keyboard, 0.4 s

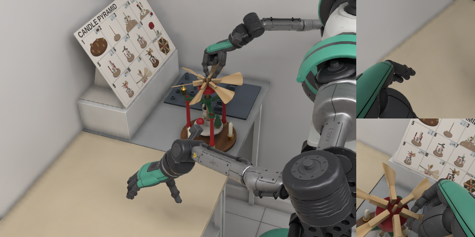R 72 815 1260, -18 97 -19, -90 -9 43, 1, tips 15 37 124, 16 61 125, 6 45 62, -10 43 56, -22 41 51. L -102 848 754, 1 100 0, 94 -1 -35, 96, tips 15 12 123, 21 -106 124, 4 -106 125, -13 -107 122, -28 -104 102. Base. Camera 1075, -3 62 78, 100 6 0

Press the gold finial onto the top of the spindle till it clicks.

R> r11 z5 thumb 0 -5 0 middle 0 -1 4 ring 0 -1 3 little 0 -2 4
